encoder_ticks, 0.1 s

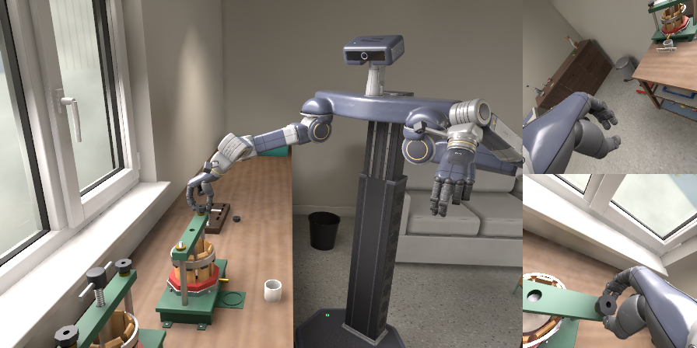R joints 29 78 -71 70 34 -110 95, 605 -277 269, 0 1 -100, 36 -93 0, 26, tips 6 26 123, 25 67 125, 6 67 125, -10 43 56, -22 42 51. L joints 92 91 -56 114 85 -89 31, 396 379 404, 0 0 -100, -98 -17 0, 16, tips 15 -31 125, 24 -63 125, 6 -63 125, -10 -41 66, -21 -39 60. Torso joints 609. Base. Camera 1238 610 735, -68 -66 -31, -70 72 1
2373,2938,1243,2842,2434,795,3127,26,6,26,123,25,67,125,6,67,125,-10,43,56,-22,42,51,3093,3085,1415,3342,3017,1032,2401,16,15,-31,125,24,-63,125,6,-63,125,-10,-41,66,-21,-39,60,609,0,0,2048

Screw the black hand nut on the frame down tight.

2311,2968,1233,2733,2466,738,3258,11,29,58,110,21,50,119,5,54,120,-10,42,56,-21,41,51,3091,3086,1415,3340,3018,1032,2401,17,15,-32,125,24,-63,125,6,-63,125,-10,-41,66,-21,-39,59,608,0,0,2048
